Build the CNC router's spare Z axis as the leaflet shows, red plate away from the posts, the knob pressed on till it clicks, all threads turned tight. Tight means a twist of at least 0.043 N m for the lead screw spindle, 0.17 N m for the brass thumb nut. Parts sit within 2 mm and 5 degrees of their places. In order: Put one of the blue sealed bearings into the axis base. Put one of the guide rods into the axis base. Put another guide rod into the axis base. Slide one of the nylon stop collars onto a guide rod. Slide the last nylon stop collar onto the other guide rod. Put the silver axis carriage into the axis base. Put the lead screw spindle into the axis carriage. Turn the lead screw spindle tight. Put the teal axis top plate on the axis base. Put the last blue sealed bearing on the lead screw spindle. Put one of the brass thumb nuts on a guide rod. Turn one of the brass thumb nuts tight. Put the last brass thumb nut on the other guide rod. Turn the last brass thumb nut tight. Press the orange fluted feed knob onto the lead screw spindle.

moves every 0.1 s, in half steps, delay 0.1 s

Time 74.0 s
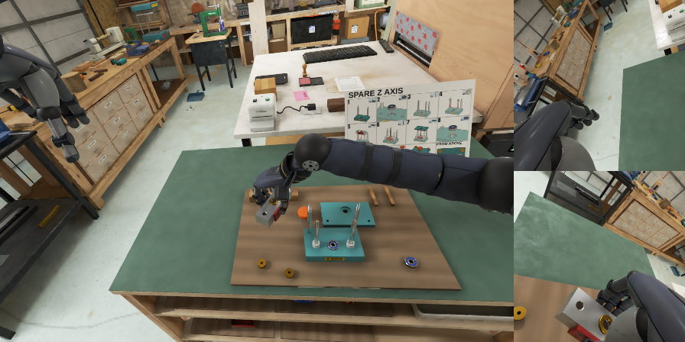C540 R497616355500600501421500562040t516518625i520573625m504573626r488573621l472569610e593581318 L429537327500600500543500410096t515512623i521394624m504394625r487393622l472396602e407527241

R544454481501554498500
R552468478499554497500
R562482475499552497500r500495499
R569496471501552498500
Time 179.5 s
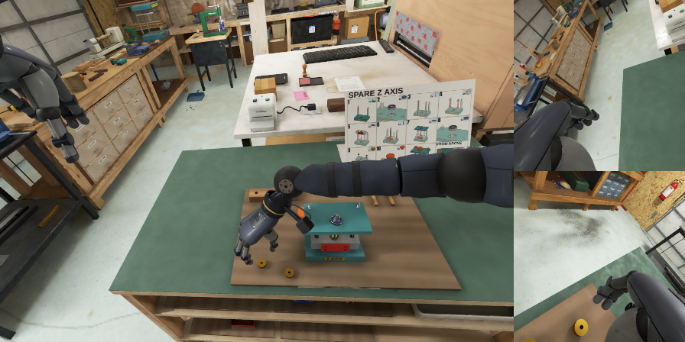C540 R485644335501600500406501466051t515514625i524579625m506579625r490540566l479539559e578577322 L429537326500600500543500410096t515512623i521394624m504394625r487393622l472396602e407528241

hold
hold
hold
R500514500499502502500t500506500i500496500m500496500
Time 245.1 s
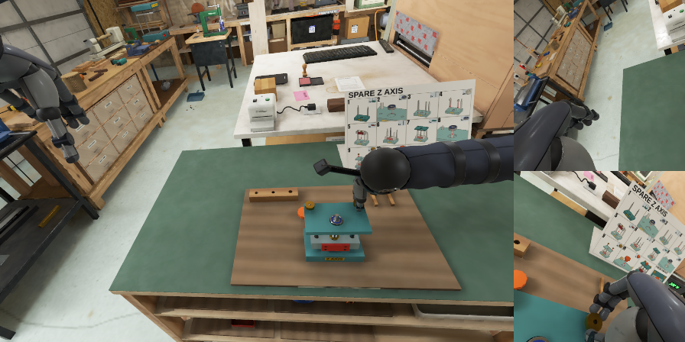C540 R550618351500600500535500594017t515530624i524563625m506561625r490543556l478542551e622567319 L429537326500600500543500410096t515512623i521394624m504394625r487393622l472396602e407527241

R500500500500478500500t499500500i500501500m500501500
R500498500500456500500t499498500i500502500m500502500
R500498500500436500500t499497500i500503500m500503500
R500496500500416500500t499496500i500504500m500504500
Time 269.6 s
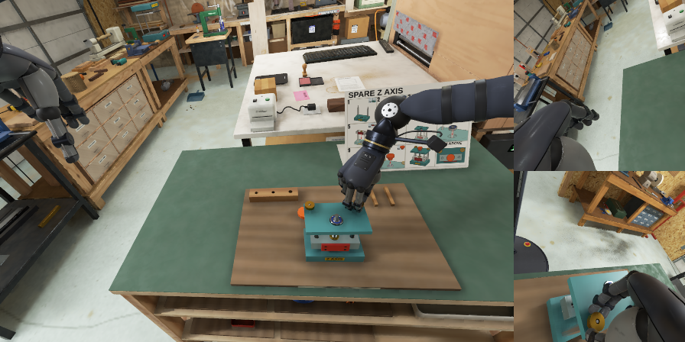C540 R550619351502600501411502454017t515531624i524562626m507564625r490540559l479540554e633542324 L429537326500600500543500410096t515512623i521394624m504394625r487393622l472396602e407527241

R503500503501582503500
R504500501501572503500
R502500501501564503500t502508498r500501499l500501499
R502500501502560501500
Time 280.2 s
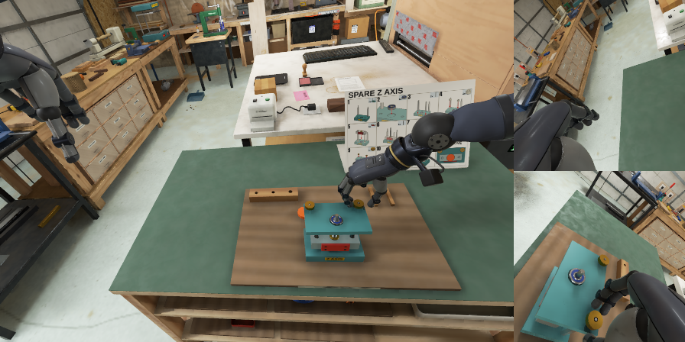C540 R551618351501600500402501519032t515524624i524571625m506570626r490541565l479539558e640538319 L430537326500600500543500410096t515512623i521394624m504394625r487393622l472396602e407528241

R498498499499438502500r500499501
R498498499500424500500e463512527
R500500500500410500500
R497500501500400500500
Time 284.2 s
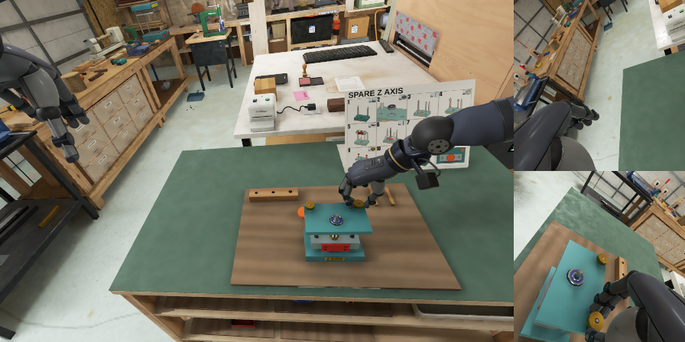C540 R550619351501600500410501544018t515531624i524564625m506564625r490542557l478541552e642541317 L429537327500600500543500410096t515512623i521394624m504394625r487393622l472396602e407527241

R500500500500562500500
R500500500500570500500
R499500502502586501500
R499500502502598501500
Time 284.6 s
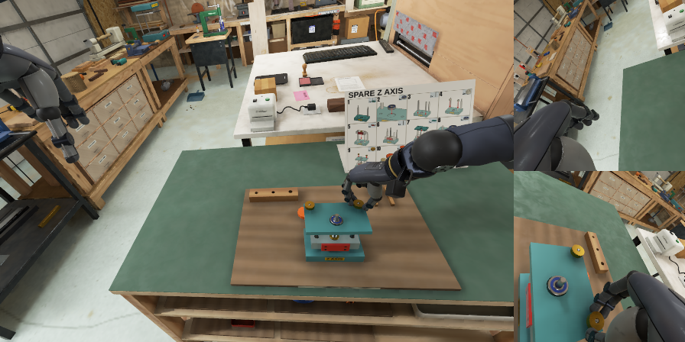C540 R550619350500600500445500584018t515531624i524564625m506564625r490542557l478541552e640549315 L429537326500600500543500410096t515512623i521394624m504394625r487393622l472396602e407527241

R499500502500606500500t501509498m500496499r500501499
R499500502501606498500t501510497i499495498m500495498
R499500502501592498500t501511497l500501499
R499500502501568498500
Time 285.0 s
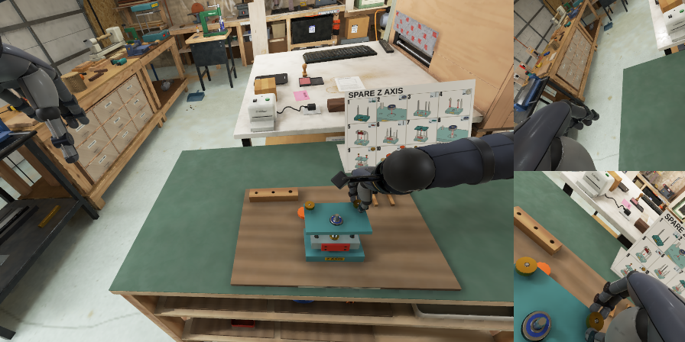C540 R550619351499600500516500599018t515531624i523563625m506563625r490543556l478542551e627564319 L429537326500600500543500410096t515512623i521394624m504394625r487393622l472396602e407527241

R502498501501536498500
R502498501501512498500
Rt502509498i500497500m500497499
Rt502511497i500496499
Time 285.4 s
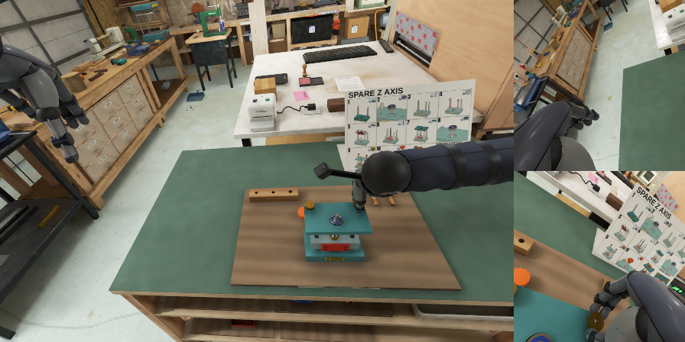C540 R550619351500600501532499595018t515531624i524563625m506563625r490543556l478542551e622567319 L429537326500600500543500410096t515512623i521394624m504394625r487393622l472396602e407527241

R502500501498498499500t501508498i499497499
R502498501498486499500t500502499i499499499m500499499
R502498501500470500500t500499500i499501500m500501500
R502498501500450500500t500498500i500502500m500502500
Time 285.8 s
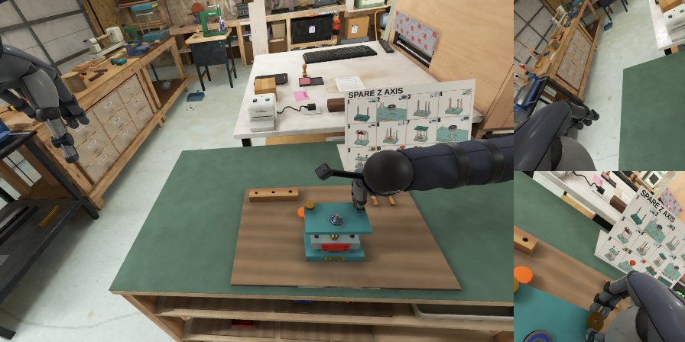C540 R550619351500600500522500598020t516529624i523564625m506564625r490543556l478542551e625565319 L429537327500600500543500410096t515512623i521394624m504394625r487393622l472396602e407528241

R502496501500430500500t499497500i500504500m500504500e558448490
R503494499500410500500t499497500i500504500m500505500
R501496498498400499500i500502500
R501498498499402502500t500498500i500501500r500498502l500499502
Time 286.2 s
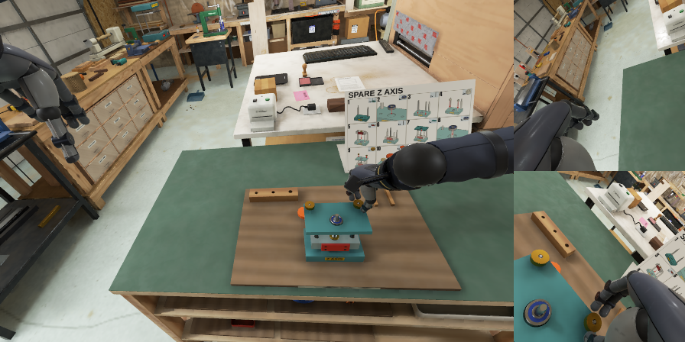C540 R550618351502600500462500592028t515526624i523568625m506569625r490543556l478542551e638553316 L430537326500600500543500410096t515512623i521394624m504394625r487393622l472396602e407528241

R501500498499408502500t500498500i500502500m500501500r500499504l500499503e537440491
R500500500499418502500m500501500r500497504l500499503
R499498502499430502500r500499506l501498505
R500498500497436501500r500499503l501499503
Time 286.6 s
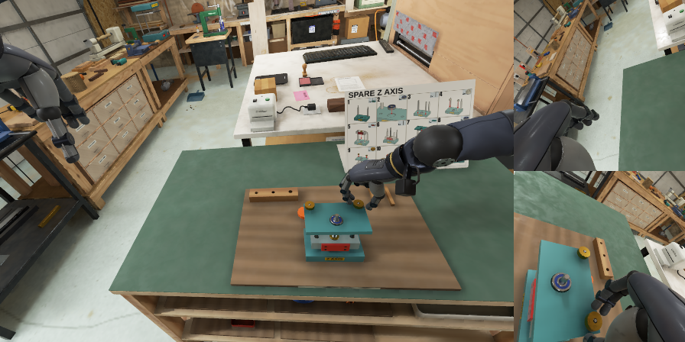C540 R550619351501600501416501554031t515524624i523570625m506570625r490540561l478540555e643544315 L429537326500600500543500410096t515512623i521394624m504394625r487393622l472396602e407528241

R500498500497438501500r500500503
R499500502499438502500r500500502l500500502
R499500502499438502500
R500500500500436500500r500500502
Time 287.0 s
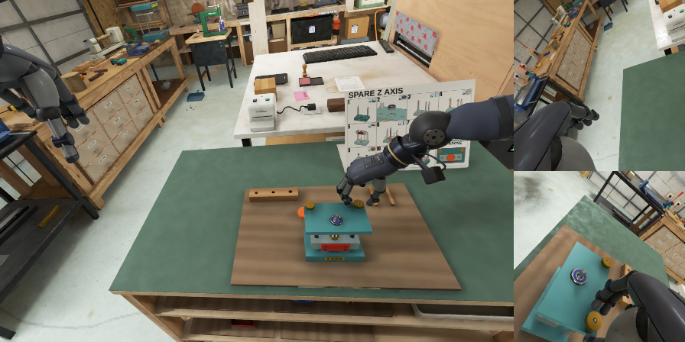C540 R550618351501600500401501511031t515524624i523570625m506570625r490540564l478540558e640542318 L430537326500600500543500410096t515512623i521394624m504394625r487393622l472396602e407528241

R500500500500424500500r500500502l500500501e465506528
R498498499500412500500
R497498501499402502500l501500501
R498500499498396499500
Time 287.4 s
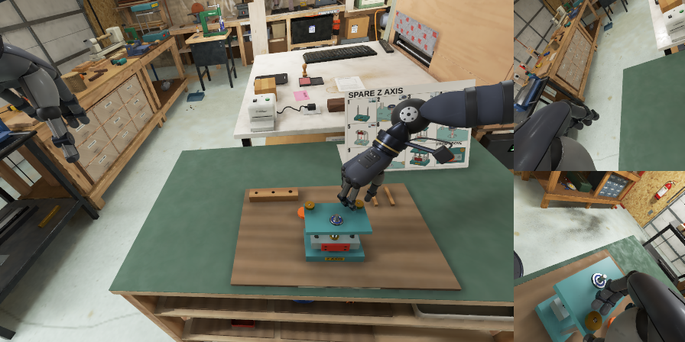C540 R550618351500600501413500450031t515524624i523570625m506570625r490540566l478540559e631545325 L430537326500600500543500410096t515512623i521394624m504394625r487393622l472396602e407527241

R498500499498394499500l501499501
R498502499501394498500e411508543
R498504499501394498500
R500504500501394498500
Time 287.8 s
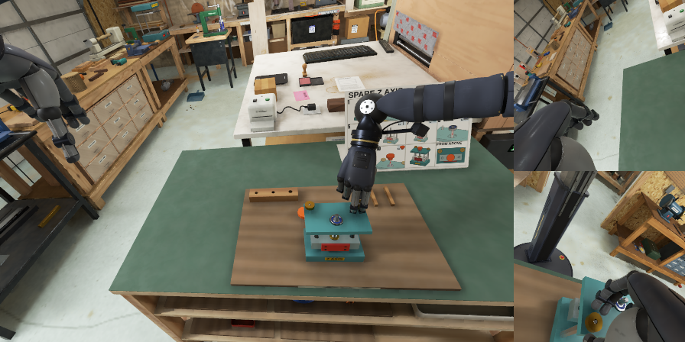C540 R550619351499600500474500403031t515524624i523570625m506570625r490540566l479539560e613547333 L429537327500600500543500410096t515512623i521394624m504394625r487393622l472396602e407528241

R500504500501408498500
R499502502501428498500e448492516
R502502501501454496500
hold
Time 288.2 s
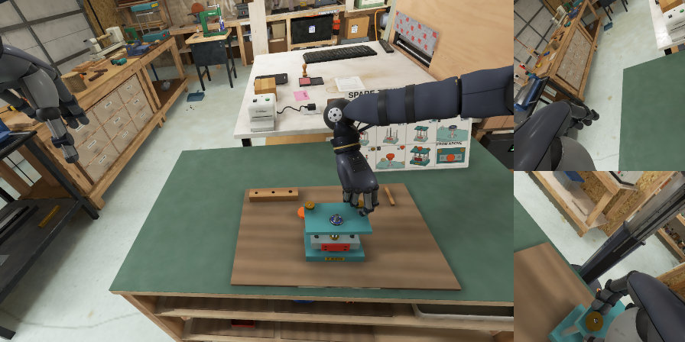C540 R550619351500600500528500404031t515524624i523570625m506570625r490540566l479539560e602547336 L429537326500600500543500410096t515512623i521394624m504394625r487393622l472396602e407528241

hold
R503500499500500500500t500501500m500499500
Rt500504500i500497500m500496500
hold
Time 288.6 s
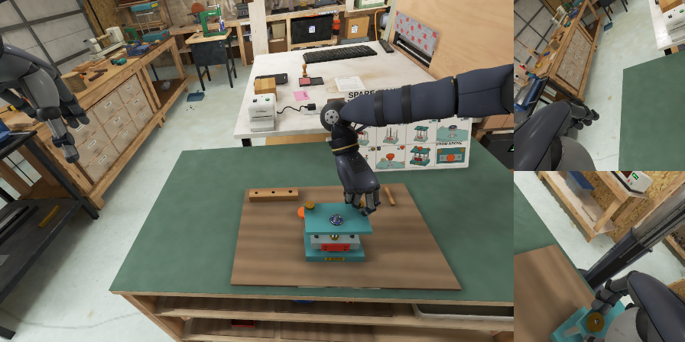C540 R550619351500600500530500405029t515525624i523569625m506569625r490540566l479539560e602547336 L430537326500600500543500410096t515512623i521394624m504394625r487393622l472396602e407528241

Rt500504500m500496500
Rt500504500i500497500m500496500
R500500500500504500500m500496500
R502500501500522500500t500499500i500497500m500495500
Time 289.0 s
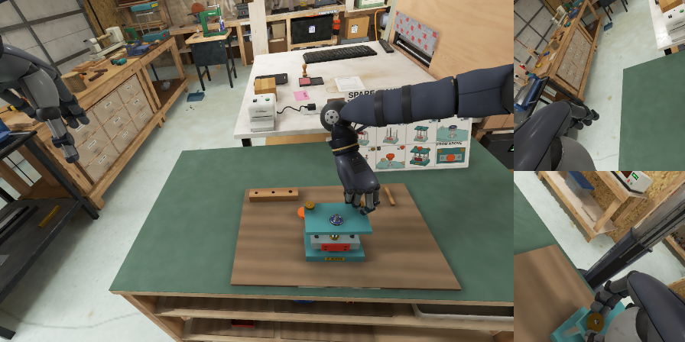C540 R550619351500600500529500404021t515529624i523565625m506565625r490540566l479539560e602547336 L429537326500600500543500410096t515512623i521394624m504394625r487393622l472396602e407528241

R502500501500546500500i500497501m500501500
R502500501502574501500i500497501
R502502501501594503500i500496500e569500479
R503502499499606502500t500505499i500498499m500496499
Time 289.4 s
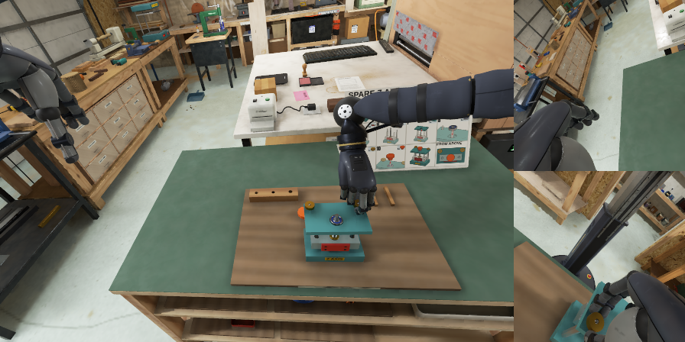C540 R550619351500600500479501402022t515528624i524563626m506566625r490540566l479539560e612548333 L429537326500600500543500410096t515512623i521394624m504394625r487393622l472396602e407528241

R500500500499612502500t501512497i499495498m500492498r500500498l500500498
R500500500502614501500t502519494i499492497m500489496r500500497l500500497
R499500502502612501500t502518494i499491497m499489496l501500497e585478455
R499500502501600503500m499488496r500500497l501501497
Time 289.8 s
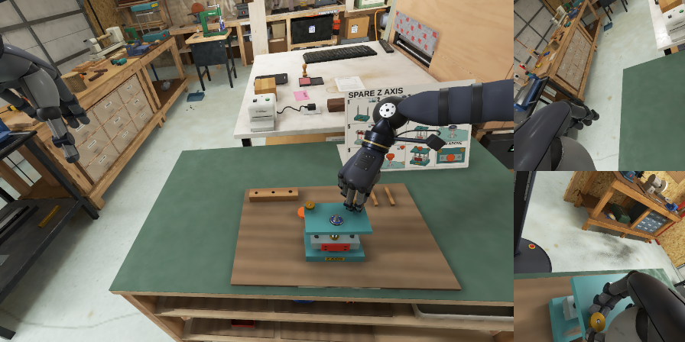C540 R550619350501600500413501450016t516531623i524561625m507564625r490540564l479539557e631545325 L430537326500600500543500410096t515512623i521394624m504394625r487393622l472396602e407528241

R501500503501588503500r500500497
R501500504502580501500r500500497l500500498
R501500504502572501500r500500497l500500498
R501500503502564501500
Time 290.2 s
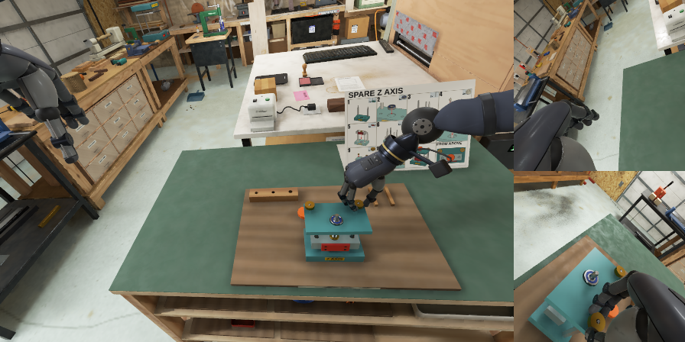C540 R550619350500600500400500509016t516531624i524561625m506564626r490540560l479539554e640541319 L429537326500600500543500410096t515512623i521394624m504394625r487393622l472396602e407528241

R501500503500562500500r500501497l500501498e517504482
R501500503500562500500e513522479
R504500501500564500500
R503500503502552501500t500517494r499501499l500501499
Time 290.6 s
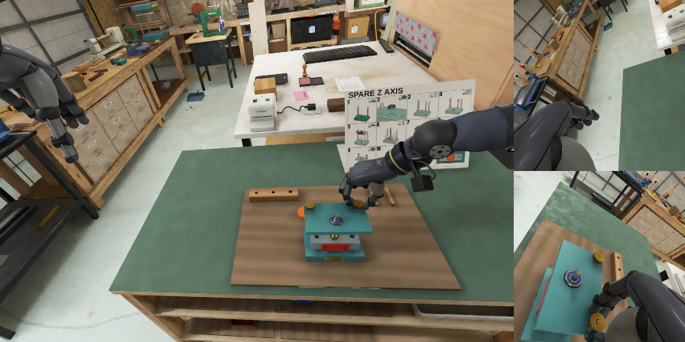C540 R550619350500600499415500552016t516532623i524561625m506564626r491541558l479540552e643544315 L429537326500600500543500410096t515512623i521394624m504394625r487393622l472396602e407527241

hold
R503500503501506498500
Rt499517495m499489495r500501499l500501499
hold
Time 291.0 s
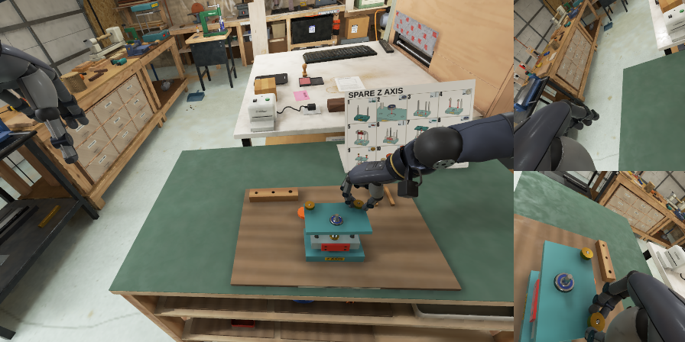C540 R550619350500600500421500562016t516531624i524561625m506564626r490542557l478541551e643546314 L429537326500600500543500410096t515512623i521394624m504394625r487393622l472396602e407527241

R503500503500508500500
R503500503500522500500
R503500503500538500500
R503500503501554498500
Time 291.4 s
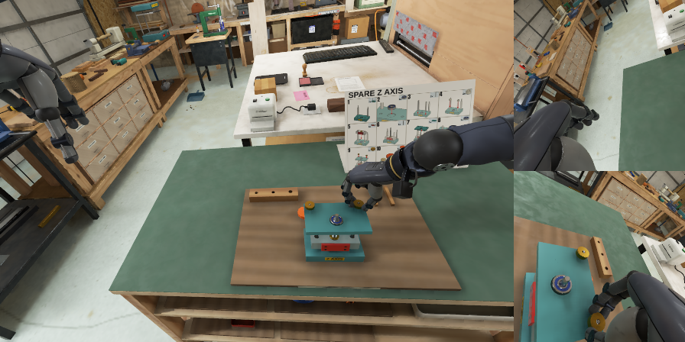C540 R550619350499600500432499573016t516531624i524561625m506564625r490542556l478542551e642548314 L429537326500600500543500410096t515512623i521394624m504394625r487393622l472396602e407527241

R503500503501556498500
R506500502500550500500
R506498502500536500500
hold
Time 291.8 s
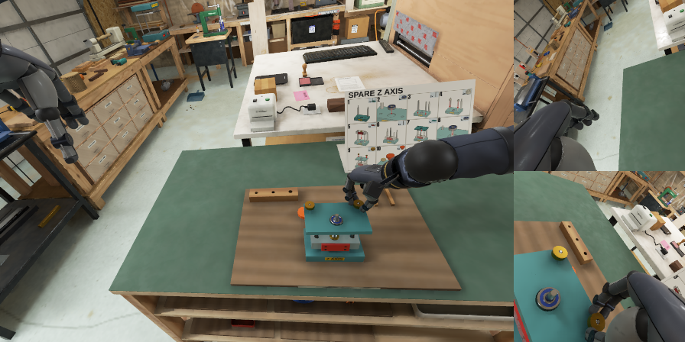C540 R549619350499600500461499592016t516531624i524561625m506564625r490542556l478542551e639554315 L429537326500600500543500410096t515512623i521394624m504394625r487393622l472396602e407527241

hold
hold
R506500502501514498500
R506500502499532497500
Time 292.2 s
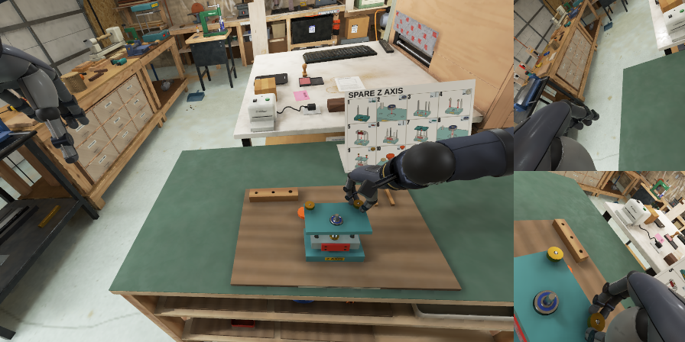C540 R549619350499600501466499594016t516531624i524561625m506564625r490542556l478542551e638555315 L429537326500600500543500410096t515512623i521394624m504394625r487393622l472396602e407527241

R504500501499548497500
R504500501499556497500e458532517
R506500500501554498500
R506500500501544498500
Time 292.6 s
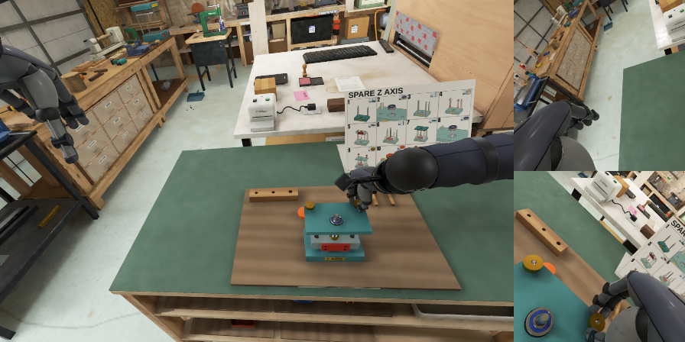C540 R549619351499600501503500600016t515531624i524560625m506564625r490542556l478542551e630562317 L429537327500600500543500410096t515512623i521394624m504394625r487393622l472396602e407527241

R506500500499526497500
hold
hold
R507498498501488498500t501513496i498495499m500491497
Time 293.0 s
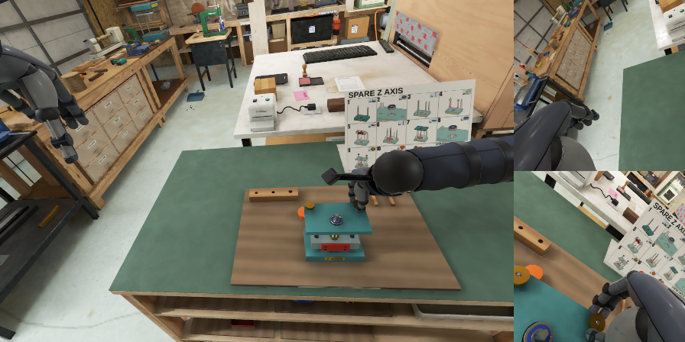C540 R549619351499600500514500599016t514531624i524560625m506564625r490542556l478542551e627564318 L429537326500600500543500410096t515512623i521394624m504394625r487393622l472396602e407527241

R507498498501474498500t500505499i499498500m500497499
R507496498498454499500t500499500i500501500m500501500
R506494500498434499500t499498500i500502500m500502500
R504494499499416497500t499497499i500502499m500504499
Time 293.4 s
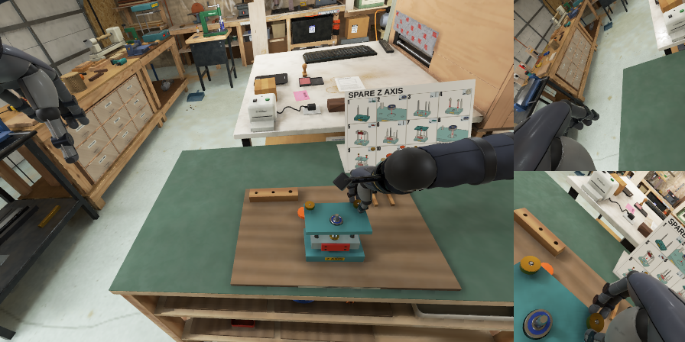C540 R550619351500600500483500598020t515528624i524563626m506565626r490542556l478542551e635558316 L429537327500600500543500410096t515512623i521394624m504394625r487393622l472396602e407527241

R503496497500404500500t499497500i500503500m500505500
R501500498499408502500t500495500i500506499m500505500r500500503l501498502e539436492
R501500498497418501500i499506499r500499504l500499503
R501498498500424500500i499505500r500498507l501498506
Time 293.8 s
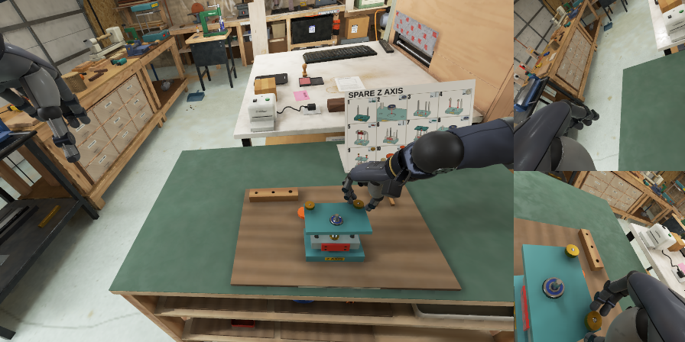C540 R551619351501600500427501568031t514524624i524569625m506570625r490542559l478541553e643546314 L430537326500600500543500410096t515512623i521394624m504394625r487393622l472396602e407527241

R498500499499430502500t500499500i500502501l500499503
R499500502499436502500i500500501r500499505l501498503
R499498502499438502500r500500502l500499503
R500500500500438500500i500499500r500500502
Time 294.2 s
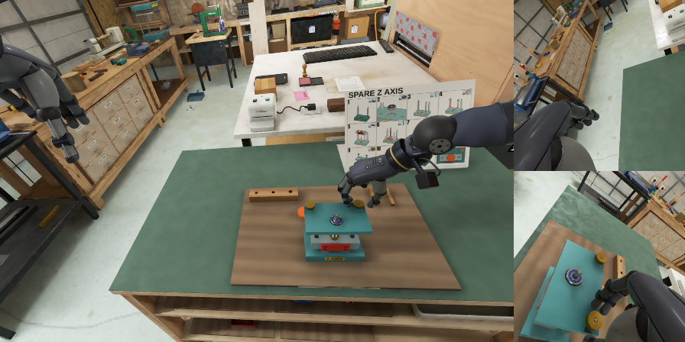C540 R551619351501600500403501525033t514523624i524571626m506571625r490540565l479539557e642542316 L430537326500600500543500410096t515512623i521394624m504394625r487393622l472396602e407527241

R498502499500436500500
R498502499499434502500
R497502501499436502500
R500504500500444500500
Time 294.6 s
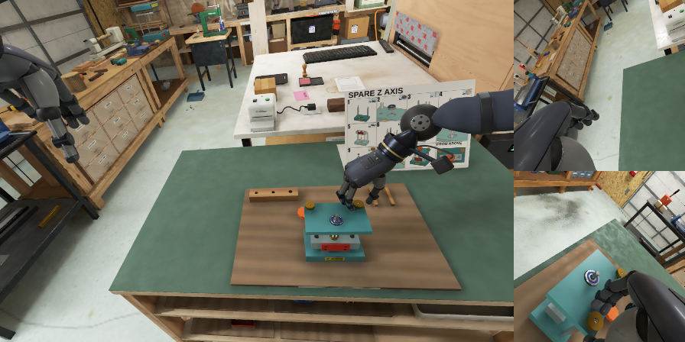C540 R550619351500600500402500478033t514523624i524570626m506571625r490540566l478539559e637545320 L429537326500600500543500410096t515512623i521394624m504394625r487393622l472396602e407527241

R500502500500464500500
hold
hold
hold
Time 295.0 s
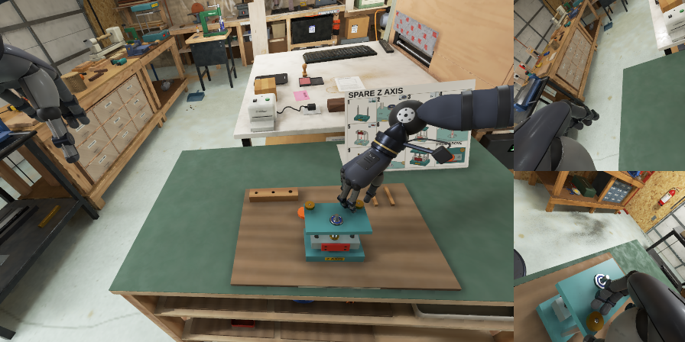C540 R550619351500600500407500463033t514523624i524570626m506571625r490540566l478539559e634546322 L429537327500600500543500410096t515512623i521394624m504394625r487393622l472396602e407527241

Rt501505500i500494500m500495500
hold
R498500499i500494500m500495500
Rt500504500i500494500m500495500
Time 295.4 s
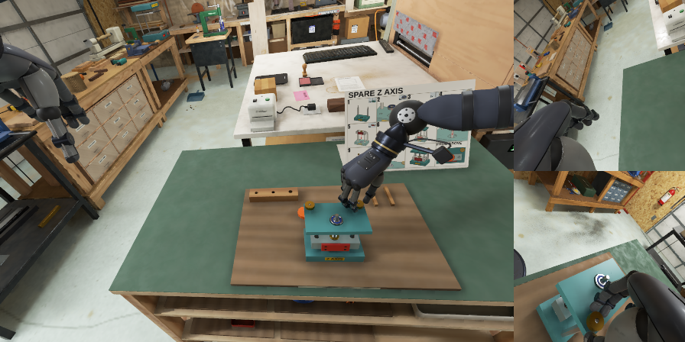C540 R550619351500600500407500463023t515527624i524565626m506566626r490540566l478539559e634546322 L429537327500600500543500410096t515512623i521394624m504394625r487393622l472396602e407527241

Ri500494500m500495500
R503500499500504500500t500504500i500499499m500494499e501492503
R503500499500522500500t500504499i499496499m500498499
R502500501500542500500t501512496i498493497m500495497r500501498l501501498
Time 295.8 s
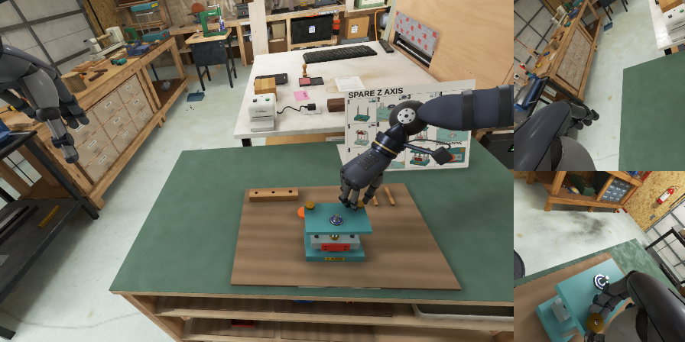C540 R550619351500600500405500469019t515529625i524563626m506563626r490540566l478539559e635545322 L429537326500600500543500410096t515512623i521394624m504394625r487393622l472396602e407528241

R503500499500556500500t502518494i498489497m500492496r500500497
R503500499501564498500t502512496i499492497m500494497l501501497
R502500501500566500500t504513496m500493497r500500497
R502500501500564500500t506514496i498491497m500491496r500500497l500500498
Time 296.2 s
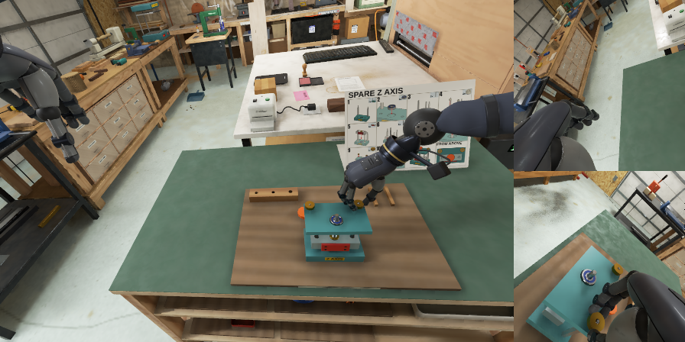C540 R550619350501600500401501514016t512531623i525561625m506564625r490540563l479540556e640542318 L429537326500600500543500410096t515512623i521394624m504394625r487393622l472396602e407528241

R502498501500554500500t507516495m499489496r500500497l500500498
R502498501502530501500i497491497r500500497l500500498
R502500501502510501500t508517495l500501498
Ri498491497r500501497l500501498
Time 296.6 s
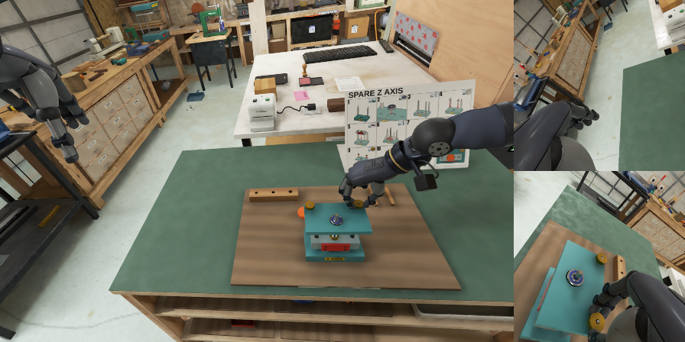C540 R550619350500600500407500537016t512531623i524561625m506564625r490540559l479540553e642542316 L429537326500600500543500410096t515512623i521394624m504394625r487393622l472396602e407528241

hold
R501500503498508499500
R502500501498530499500t509517495r499501499l500501499
R502500501500550500500
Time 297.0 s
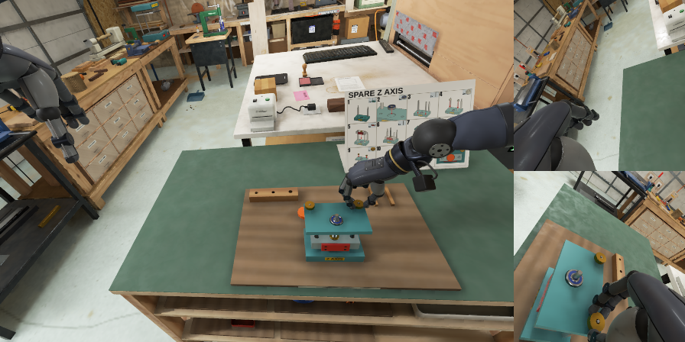C540 R550619350500600500411500545016t512531623i524561625m506564625r490541557l478541552e642543316 L429537326500600500543500410096t515512623i521394624m504394625r487393622l472396602e407528241

R502500501500560500500
R502500501500556500500t511517494m500489495r500501499
R503500503503536499500t507516495m500488495
Rt505517494i497491497m500486494r500501499
